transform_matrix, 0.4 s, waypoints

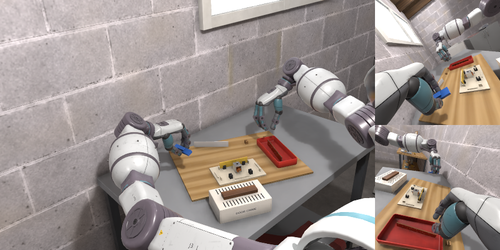R 899 -404 965, -20 16 -97, 47 88 5, 11, tips 21 41 153, 30 72 155, 5 73 155. L 952 -18 973, 8 -39 -92, -19 90 -40, 15, tips 21 -40 152, 28 -76 154, 5 -76 155. Camera -62 528 1645, 78 -44 -45, -52 -85 -7
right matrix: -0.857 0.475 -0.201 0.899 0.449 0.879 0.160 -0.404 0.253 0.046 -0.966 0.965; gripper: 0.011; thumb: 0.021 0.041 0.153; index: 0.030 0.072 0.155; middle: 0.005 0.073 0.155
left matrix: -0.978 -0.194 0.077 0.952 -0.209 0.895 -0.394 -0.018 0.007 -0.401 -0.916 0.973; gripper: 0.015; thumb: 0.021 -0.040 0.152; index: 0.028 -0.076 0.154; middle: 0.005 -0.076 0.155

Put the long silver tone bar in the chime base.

right matrix: -0.696 0.701 -0.156 0.919 0.672 0.713 0.200 -0.380 0.252 0.034 -0.967 0.973; gripper: 0.028; thumb: 0.021 0.034 0.153; index: 0.030 0.083 0.155; middle: 0.005 0.083 0.155
left matrix: -0.978 -0.194 0.077 0.952 -0.209 0.895 -0.393 -0.017 0.007 -0.401 -0.916 0.973; gripper: 0.001; thumb: 0.025 -0.078 0.136; index: 0.029 -0.050 0.143; middle: 0.007 -0.063 0.148
